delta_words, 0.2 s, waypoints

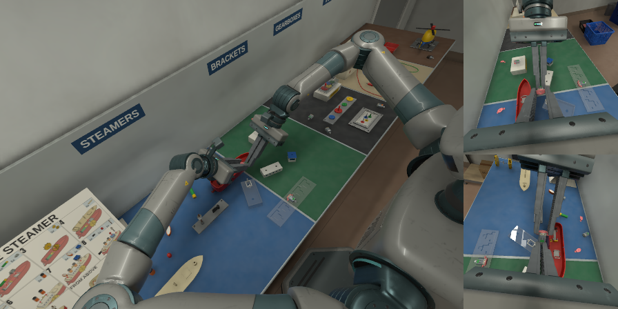R -5 667 525, -51 80 -32, -64 -10 76, 4. L -35 642 496, 51 69 51, 70 2 -72, 23. Base. Camera 786, -8 76 65, 99 11 0

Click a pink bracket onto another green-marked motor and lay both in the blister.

R left 1 near 1 close 4 L down 2 tipaway 0 close 10 B500500500
